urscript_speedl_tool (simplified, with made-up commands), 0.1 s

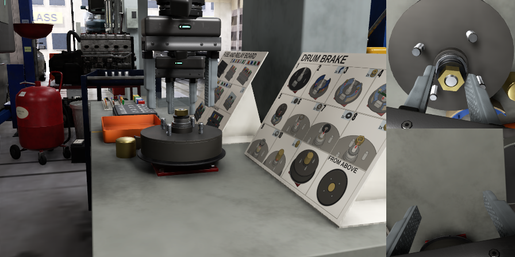R -19 77 575, 0 100 0, -96 0 -26, 80. L -27 138 870, 0 100 0, -98 0 21, 39. Camera 274, 0 21 98, 100 0 0

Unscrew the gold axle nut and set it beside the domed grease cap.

right: speedl(in_tool([0.000, 0.000, 0.000, 0.00, 0.00, 0.00]), a=5)
right: rq_move(70)
left: speedl(in_tool([0.000, 0.000, 0.000, 0.00, -0.01, 0.95]), a=5)
left: rq_move(164)
